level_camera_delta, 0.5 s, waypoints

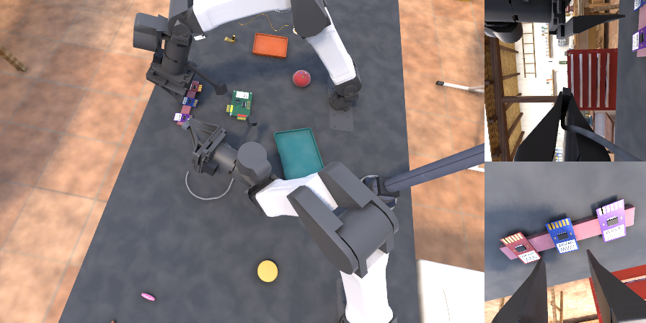R -120 659 511, -27 96 7, -30 -2 -95, 49. L -79 587 369, -87 -5 50, -17 97 -19, 8. Camera 697, 6 91 42, 100 -6 0

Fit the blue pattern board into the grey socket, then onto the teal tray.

R488509500501491502495 L500500500500500500492
